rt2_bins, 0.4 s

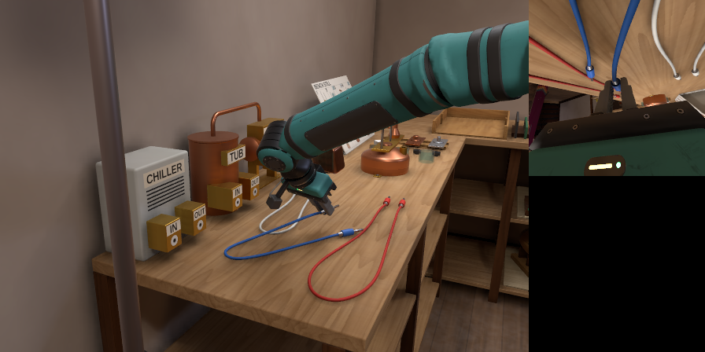R 380 -529 59, -44 -48 -76, 74 -67 0, 14. Camera 442 474 443, 7 -95 -29, -100 -8 -1

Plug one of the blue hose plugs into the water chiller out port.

0 168 150 141 128 129 223 254
